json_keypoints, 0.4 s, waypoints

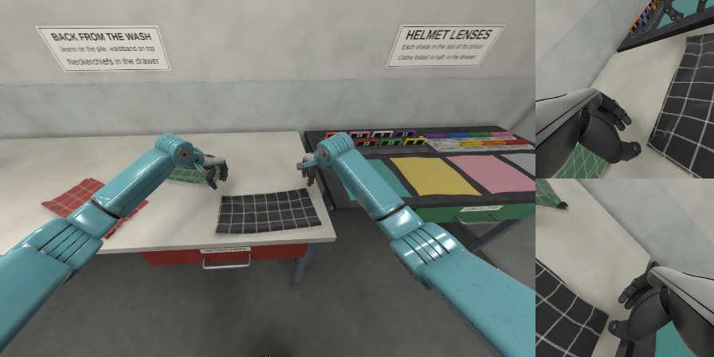R 654 -145 913, 0 1 -100, 100 9 0, 32, tips 15 24 124, 21 71 125, 4 70 126. L 636 175 913, 0 -1 -100, -91 42 0, 31, tips 15 -24 124, 21 -70 125, 4 -70 125. Base. Head 0 42. Camera 152 0 1368, 74 0 -67, 0 -100 0
{"right": {"points": [653.7, -146.0, 1033.2, 628.1, -147.3, 913.1, 679.6, -142.8, 913.3], "thumb": [14.7, 23.7, 124.2], "index": [20.9, 70.5, 125.2], "middle": [3.9, 70.2, 125.6]}, "left": {"points": [636.2, 175.4, 1033.1, 612.8, 185.5, 913.1, 659.4, 164.0, 913.2], "thumb": [14.7, -23.6, 124.2], "index": [21.1, -70.2, 125.3], "middle": [4.5, -69.8, 125.0]}, "base": [0.0, 0.0, 0.000], "head": [0.000, 0.736]}

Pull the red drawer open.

{"right": {"points": [653.8, -145.8, 1033.2, 628.2, -147.2, 913.1, 679.6, -142.7, 913.2], "thumb": [14.9, 24.2, 124.3], "index": [20.8, 69.8, 125.2], "middle": [3.9, 69.6, 125.6]}, "left": {"points": [458.7, 164.6, 1017.3, 457.6, 165.8, 894.6, 507.4, 157.3, 904.9], "thumb": [14.7, -22.6, 124.2], "index": [21.1, -70.7, 125.2], "middle": [4.5, -70.3, 124.9]}, "base": [-0.1, 0.0, 0.000], "head": [0.000, 0.738]}
